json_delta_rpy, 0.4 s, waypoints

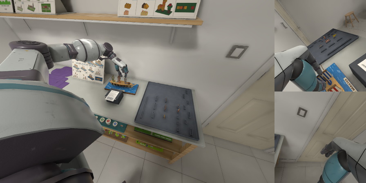R 647 -248 496, 0 0 -100, 100 0 0, 119, tips 21 -14 152, 30 130 154, 6 130 155. L 561 675 157, 5 -12 -99, -44 89 -13, 9, tips 21 -37 153, 23 -78 154, 8 -55 93. Base. Head 48 44. Camera 173 59 640, 49 53 -69, 74 -68 0

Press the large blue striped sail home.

{"right": {"position": {"x": 1.2, "y": 1.6, "z": 0.2}, "rotation": {"roll": -0.1, "pitch": 0.0, "yaw": 0.0}}, "left": {"position": {"x": 4.8, "y": -17.9, "z": 24.9}, "rotation": {"roll": 0.6, "pitch": 0.7, "yaw": 0.2}, "grip": 0.13, "thumb": {"thumb_x": 0.0, "thumb_y": 2.5, "thumb_z": 0.0}, "index": {"index_x": -1.0, "index_y": -6.8, "index_z": 1.0}, "middle": {"middle_x": -0.1, "middle_y": 0.1, "middle_z": 0.0}}, "base": {"forward": 0.1, "left": 0.1, "turn_left": 0.0}}
